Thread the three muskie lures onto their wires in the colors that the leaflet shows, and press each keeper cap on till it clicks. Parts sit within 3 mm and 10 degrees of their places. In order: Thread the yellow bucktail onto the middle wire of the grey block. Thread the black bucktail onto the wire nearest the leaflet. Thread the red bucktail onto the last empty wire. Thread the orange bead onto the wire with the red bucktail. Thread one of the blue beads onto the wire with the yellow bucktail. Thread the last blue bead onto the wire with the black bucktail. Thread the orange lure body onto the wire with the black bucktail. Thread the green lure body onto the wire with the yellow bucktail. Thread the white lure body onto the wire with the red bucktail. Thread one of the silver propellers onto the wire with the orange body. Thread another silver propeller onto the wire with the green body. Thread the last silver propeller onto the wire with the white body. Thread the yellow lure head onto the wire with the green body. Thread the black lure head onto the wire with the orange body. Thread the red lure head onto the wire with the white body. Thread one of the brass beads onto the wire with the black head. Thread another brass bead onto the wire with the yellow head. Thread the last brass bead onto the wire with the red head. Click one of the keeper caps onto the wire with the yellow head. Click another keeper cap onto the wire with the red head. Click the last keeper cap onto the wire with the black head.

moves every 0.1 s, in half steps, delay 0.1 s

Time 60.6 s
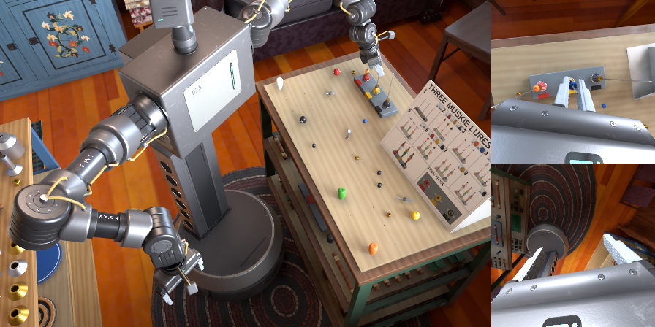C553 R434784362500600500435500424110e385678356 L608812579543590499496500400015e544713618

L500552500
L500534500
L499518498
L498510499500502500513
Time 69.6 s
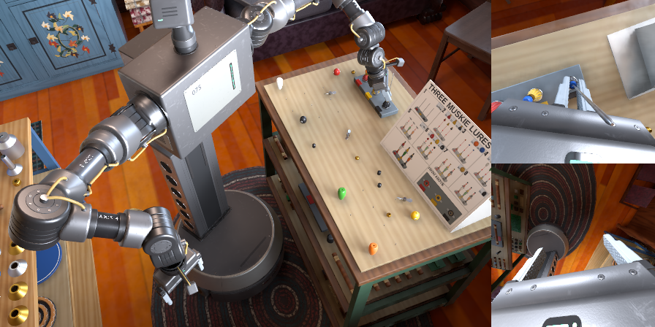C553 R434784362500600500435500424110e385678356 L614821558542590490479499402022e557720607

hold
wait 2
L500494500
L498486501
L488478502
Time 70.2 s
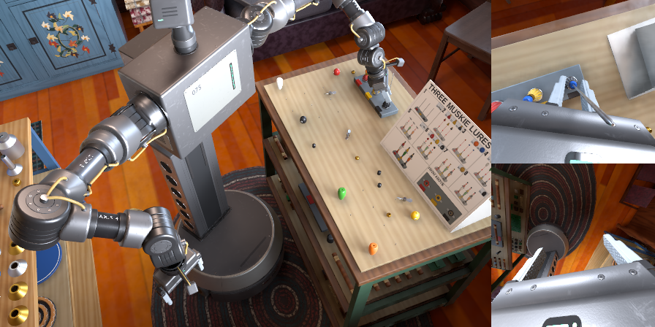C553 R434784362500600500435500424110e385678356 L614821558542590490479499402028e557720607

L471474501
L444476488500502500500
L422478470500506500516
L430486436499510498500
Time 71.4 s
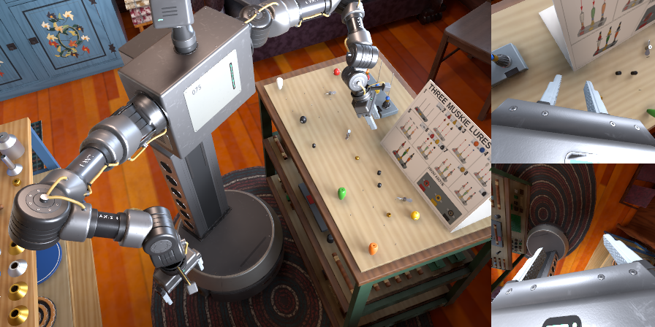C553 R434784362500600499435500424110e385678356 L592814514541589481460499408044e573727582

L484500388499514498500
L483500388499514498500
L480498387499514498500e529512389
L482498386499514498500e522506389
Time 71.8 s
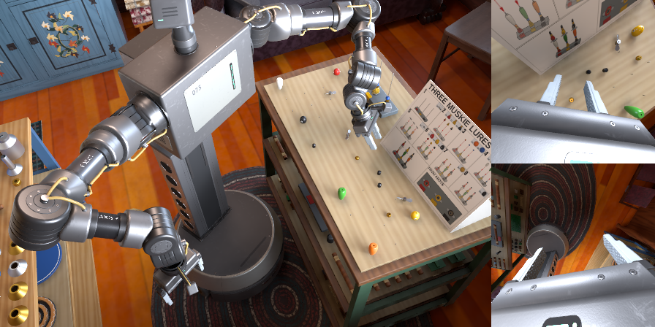C553 R434784362500600500435500424110e385678356 L589814491541588476452499412044e580731560

L482498386499514498500
L483498388499512498500
L483498388498512499500
L483498388498514499500
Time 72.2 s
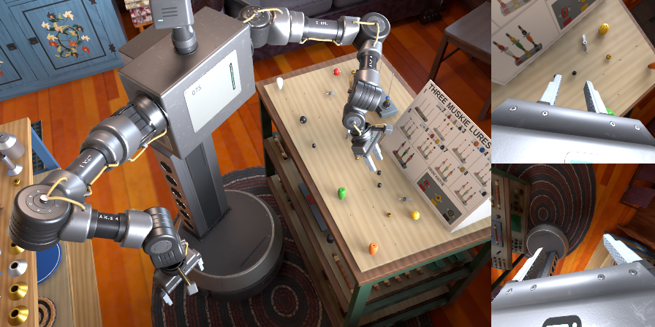C553 R434784362500600500435500424110e385678356 L585813467539588472444499417044e582733538

L483498388499514498500
L483498388499514498500
L483498388499514498500e482498407
L483498388498512499500
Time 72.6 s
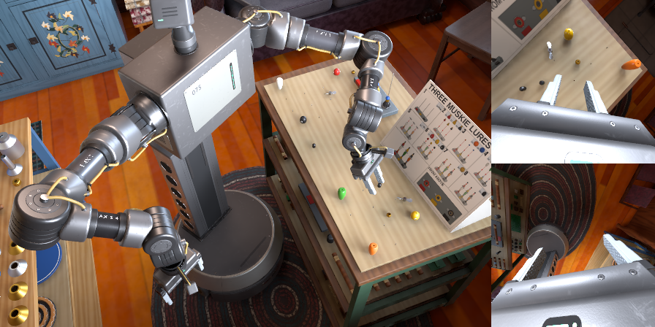C553 R434784362500600500435500424110e385678356 L580813441537587468435499424044e578734518

L482498386498512499500
L483498388497514497500
L483496388499514496500
L484498392499512498500
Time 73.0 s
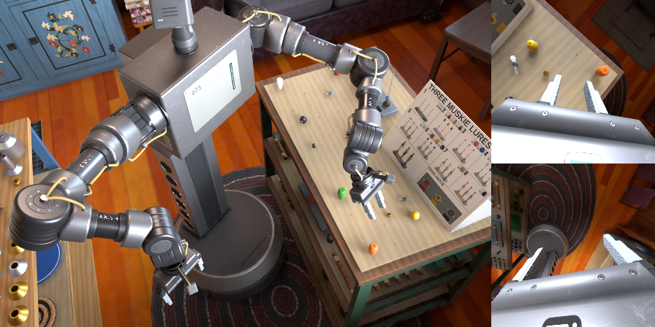C553 R434784362500600499435500424110e385678356 L576813417535586463428500431044e571735499

L484502400498512499500
L488518435498508499500
L494530468
L500528492
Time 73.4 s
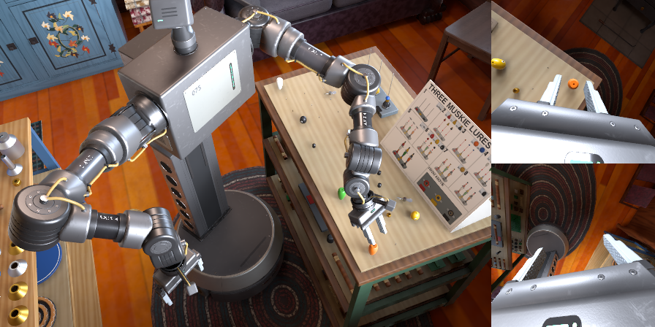C553 R434784361500600500435500424110e385678356 L573816403533586461424500435044e563737487

L502514499
L501506502
L501502502
hold
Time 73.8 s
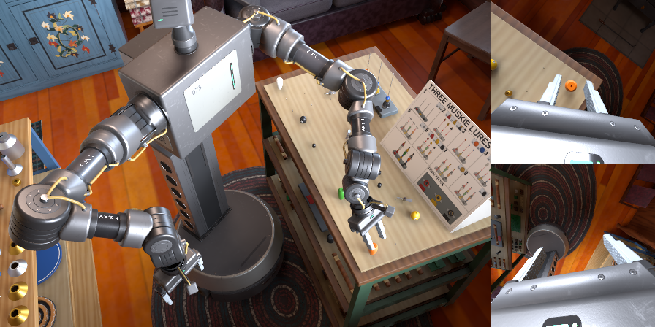C553 R434784362500600500435500424110e385678356 L574818402533586461424500435044e563738487

hold
L500486500500502500500
L500476500
L500490500
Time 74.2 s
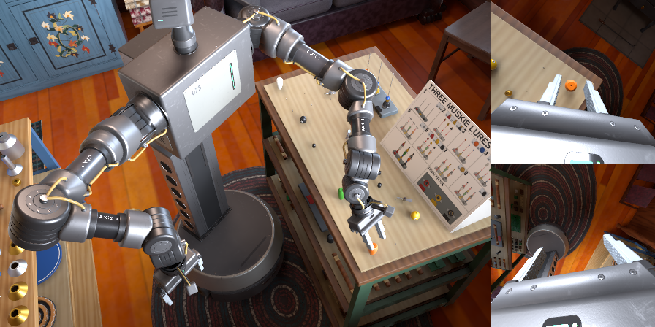C553 R434784362500600500435500424110e385678356 L574817402533586460424500435044e564737487

L498512501
L498518501
L500512500
hold
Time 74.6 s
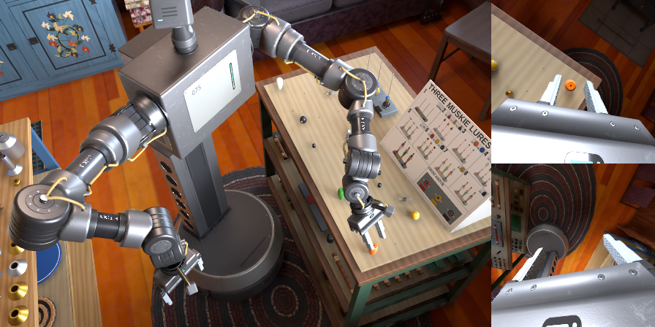C553 R434784362500600500435500424110e385678356 L573818402533586461424500436044e563738487

hold
hold
L501514502
L501530502
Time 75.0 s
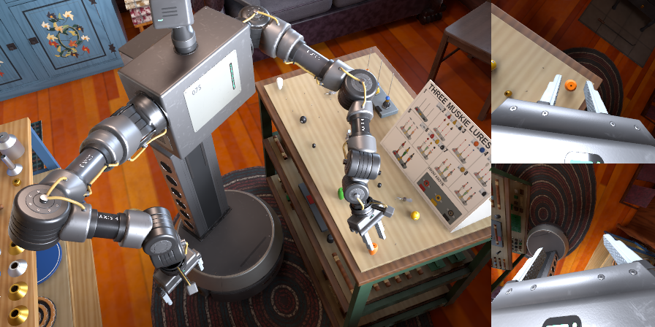C553 R434784362500600500435500424110e385678356 L573819402533586461424500435044e563739487

L500544500
L500548500
L501544502
L500532500
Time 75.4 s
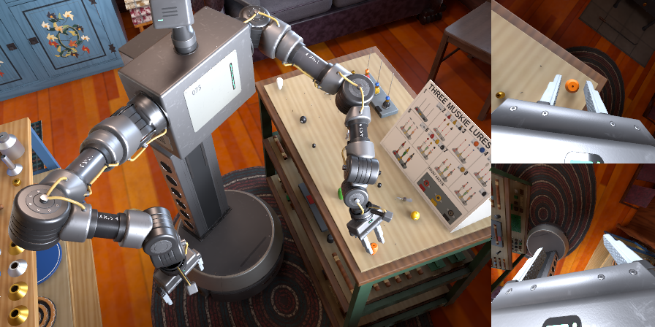C553 R434784362500600500435500424110e385678356 L574829402533586461424500435044e560744487

L498518501
L498510501
hold
L500502500
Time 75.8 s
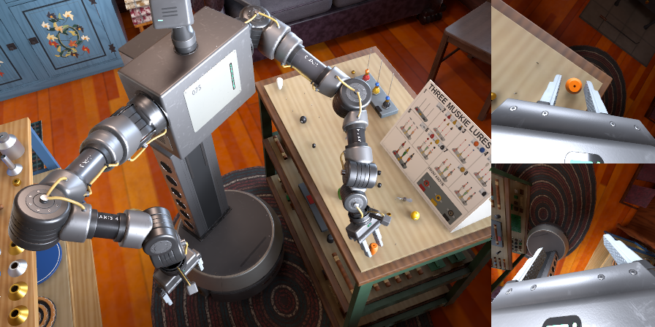C553 R434784362500600500435500424110e385678356 L573832402533586461424500435044e559746486

hold
L501500502500500500478
hold
hold
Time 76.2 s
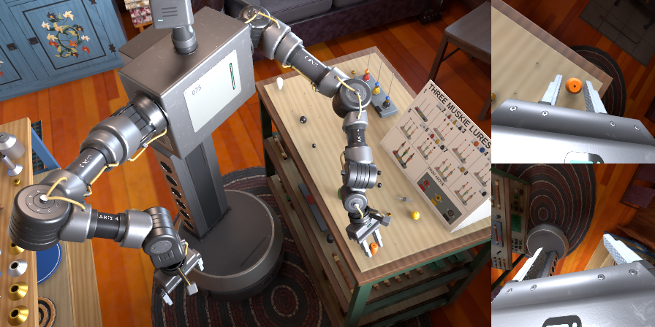C553 R434784362500600500435500424110e385678356 L573832402533586461424500436027e559746487

hold
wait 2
L500488500
L501476502
L502464512
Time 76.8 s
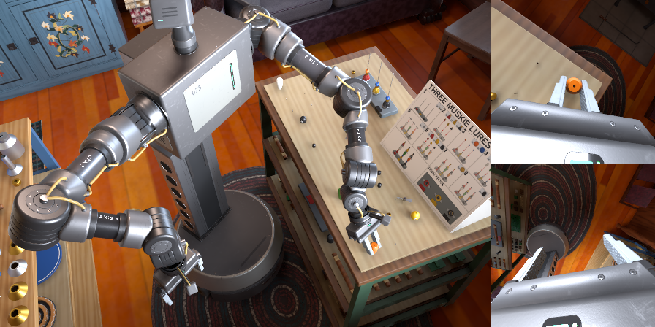C553 R434784362500600500435500424110e385678356 L574829403533586460424500436026e560745487

L502458527
L505452557500498500500
L509452585e554466573
L516454600500496500500
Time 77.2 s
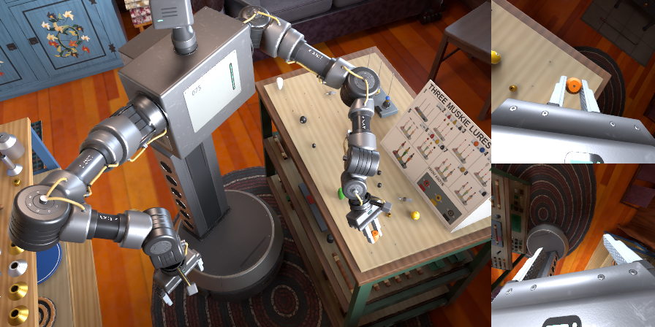C553 R434784362500600500435500424110e385678356 L574820413534585461424500435026e569739497

L519456605500494500500
L521462604501490502500
L524464606502488501500
L526466605502488499500
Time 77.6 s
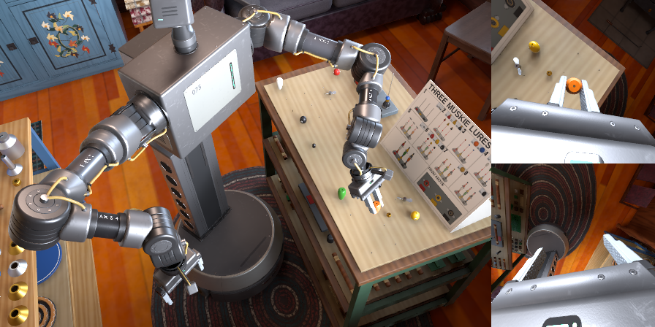C553 R434784362500600500435500424110e385678356 L579811435536586463428500430026e578733515

L528468606500486500500
L528472606500486500500
L531470608500484500500e514468588
L531470608502484501500
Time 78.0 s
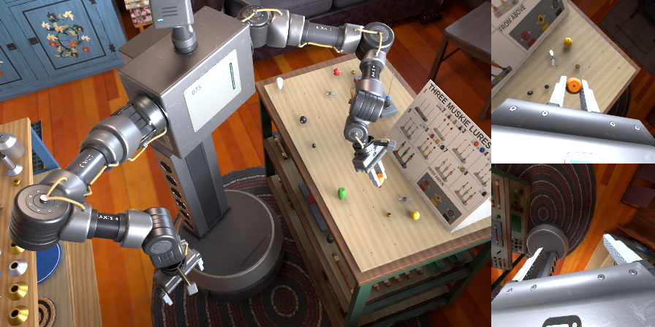C553 R434784362500600500435500424110e385678356 L585805457540585466435500424026e582728534

L530470606502486501500
L530470606500486500500
L529470608500484500500
L528470606501484502500
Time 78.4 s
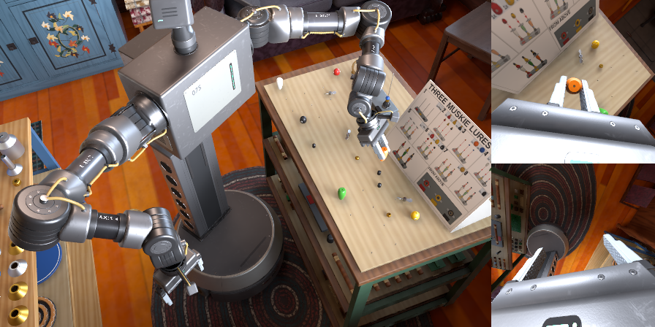C553 R434784362500600500435500424110e385678356 L592798478543585470444500417026e582723555

L530470606501486502500
L530470606502486499500
L528470604502486499500
L528468604500486500500
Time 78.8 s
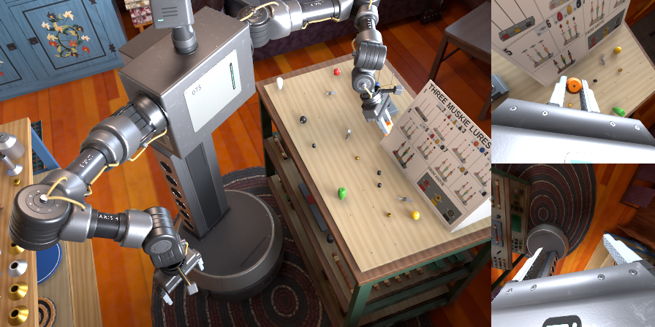C553 R434784362500600500435500424110e385678356 L598792500545586476453500412026e577719576

L528470606500484500500
L529470608500484500500
L528470606500486500500
L528470604500486500500
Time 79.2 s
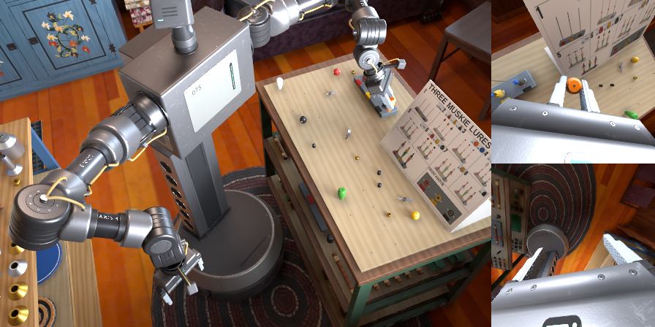C553 R434784362500600500435500424110e385678356 L604786523548586480462500407026e567716596

L530468604500486500500
L530468604500486500500
L528470604500486500500
L528474604502484499500
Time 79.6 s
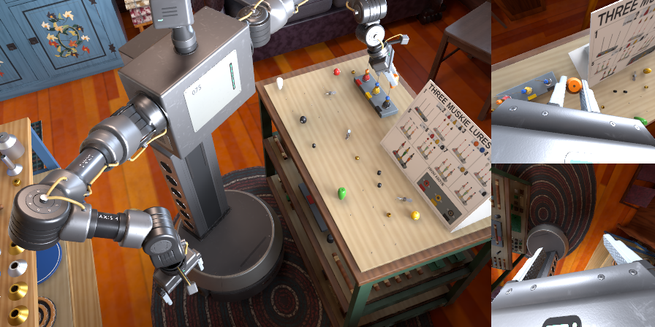C553 R434784362500600500435500424110e385678356 L610779544549586485472499404026e554714611

L525482595502486499500
Re500498500 L517506564500492500500e468506526
L509526529500496500500
L504526507
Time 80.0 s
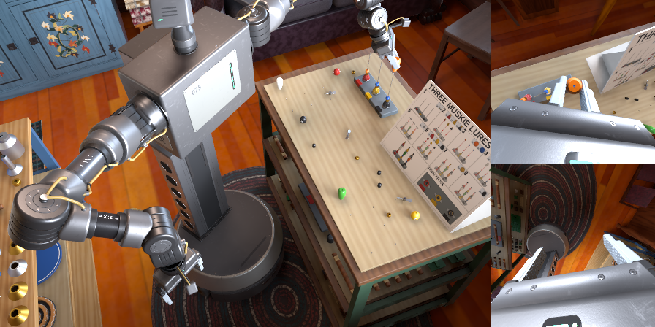C553 R434784362500600500435500424110e385678356 L614780558550586488478499402026e547714617

L501516502
hold
L498500501
hold
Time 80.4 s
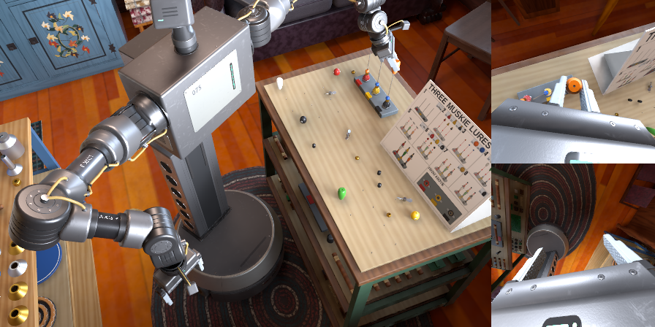C553 R434784362500600500435500424110e385678356 L615782558550586489478500402026e547714617

hold
hold
L499504498
L499506498
L499508498
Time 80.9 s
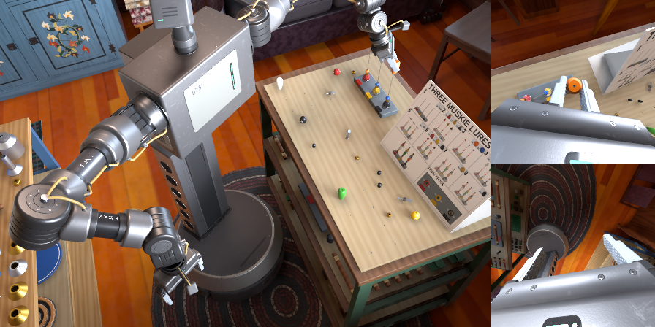C553 R434784362500600500435500424110e385678356 L614782558550586489478500402026e547714617

L500510500
L498512501
hold
hold
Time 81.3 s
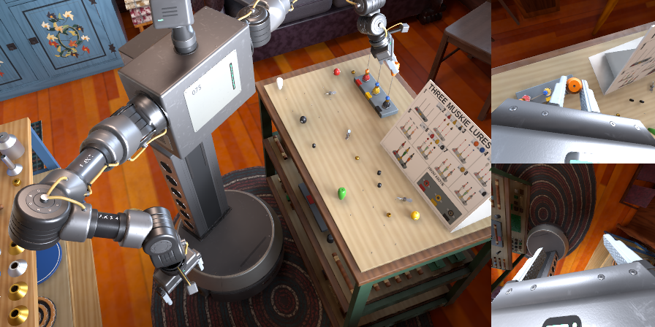C553 R434784362500600500435500424110e385678356 L614784558550586489478500402026e547714617

hold
L500516500
L502538499
L502564499
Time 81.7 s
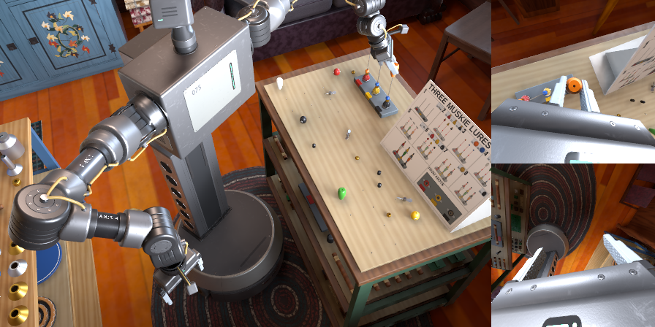C553 R434784362500600500435500424110e385678356 L614788558550586489479500402026e547715616

L500580500
L498588501
L500584500
L500568500
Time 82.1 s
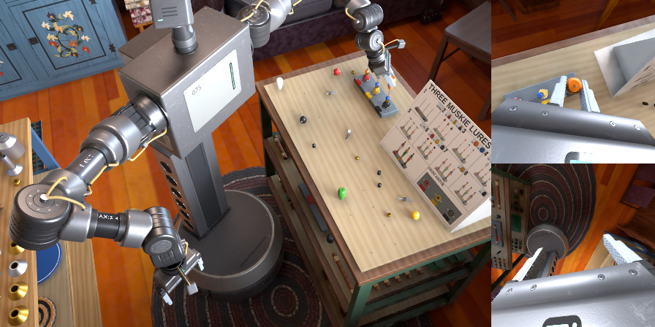C553 R434784362500600500435500424110e385678356 L615805558550586489479500402026e551716613

L500548500
L498526501499500498500
L498514501499500498514
L498504501500500500500
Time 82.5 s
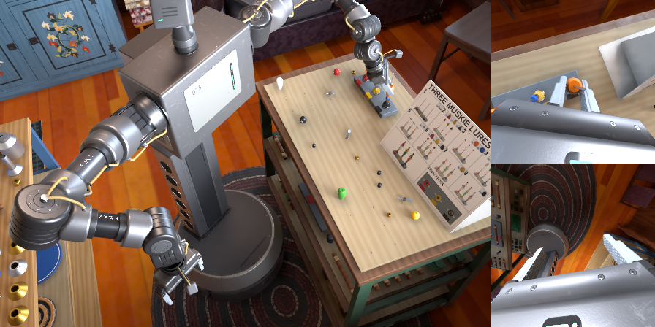C553 R434784362500600500435500424110e385678356 L614812558551585489479500402026e553717612

L500502500
hold
hold
hold
L500492500
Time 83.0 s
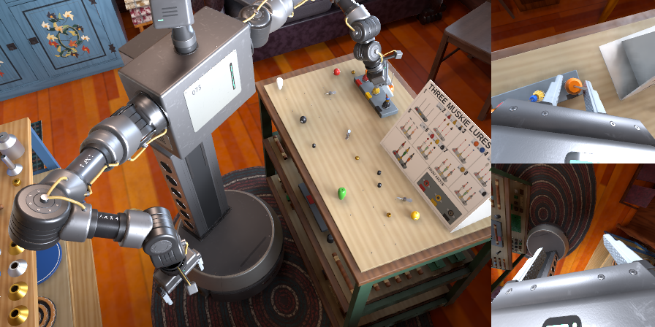C553 R434784362500600500435500424110e385678356 L615813558550586489479500402040e553717611

L498482501
L492470502
L484458501
L460444487500502500500
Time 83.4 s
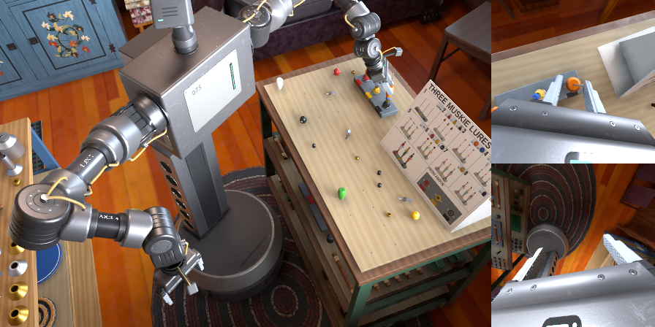C553 R434784362500600500435500424110e385678356 L613807558550586489479500402040e550716614

L439440466500508500504
L433462439500512500500
L440488412500516500500
L447508395500518500500
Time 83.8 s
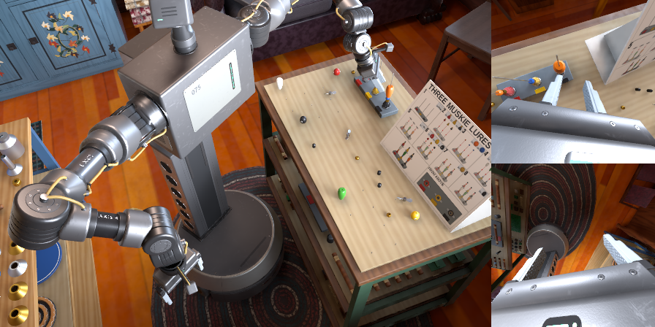C553 R434784362500600499435500424110e385678356 L600799547550585485471500404044e550715614

L452516391501518502500
L450518392501520502500e572516421
L451516394500520500500
L453514395500520500500
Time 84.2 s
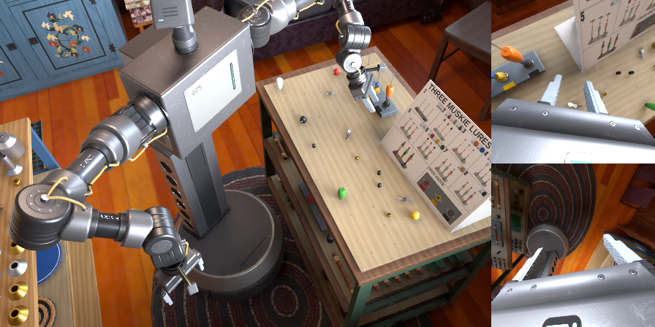C553 R434784362500600500435500424110e385678356 L590802525547585478458500409044e565719598

L449518394500518500500
L451518394500518500500
L451518394500520500500
L451518396500520500500e546516369
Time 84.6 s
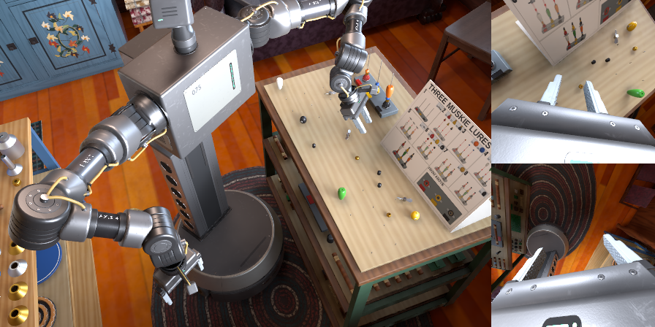C553 R434784362500600500435500424110e385678356 L579806503544585472446500416044e577724574

L451516394500520500500
L451514394500518500500
L451516394500518500500
L451516396500518500500
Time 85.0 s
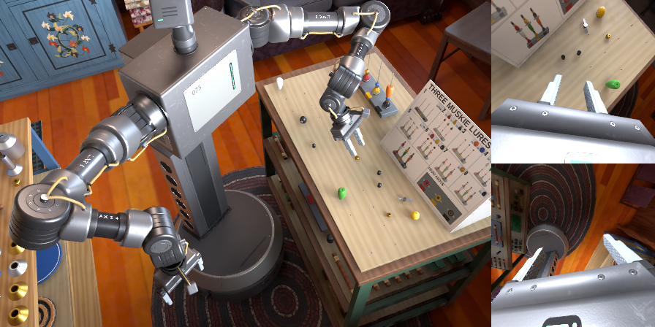C553 R434784362500600500435500424110e385678356 L569809481540585466435500424044e583727546

L451516396500520500500e495516382
L452516398500520500500e490514392
L455518407500518500500
L468528437
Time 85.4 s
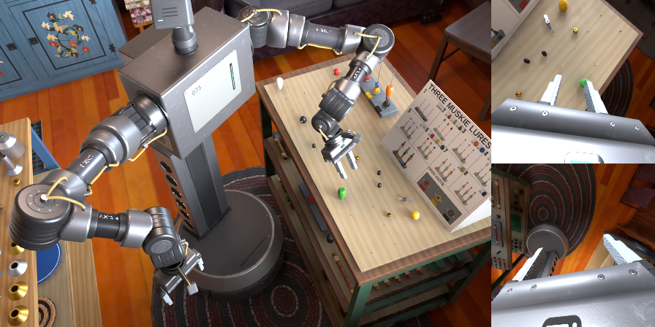C553 R434784362500600500435500424110e385678357 L559813460535586462425501433044e580731523

L484536467500506500500
L495530491
L500516500
hold
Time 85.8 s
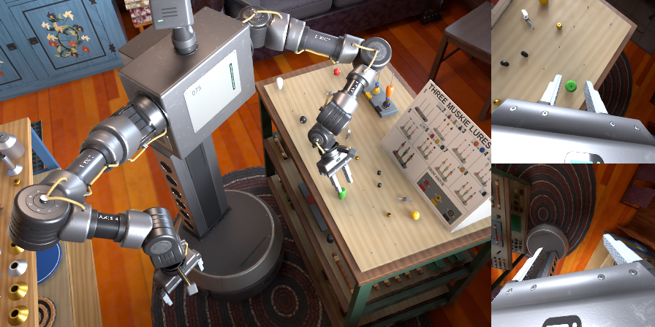C553 R434784362500600500435500424110e385678357 L557819456534586461424501435044e579736520

hold
hold
L498514501
L499530502
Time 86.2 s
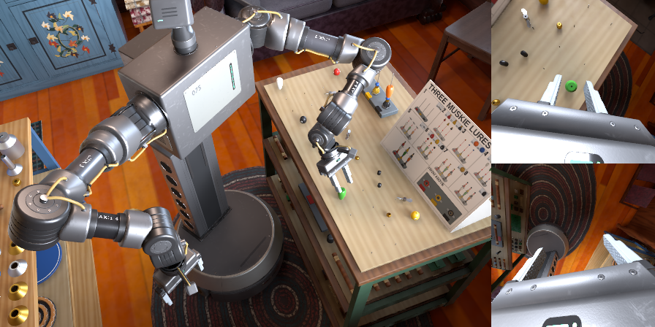C553 R434784362500600500435500424110e385678357 L556820456534586461424501435044e579737521

L499544504501500502500
L501546502
L498542501
L498532501
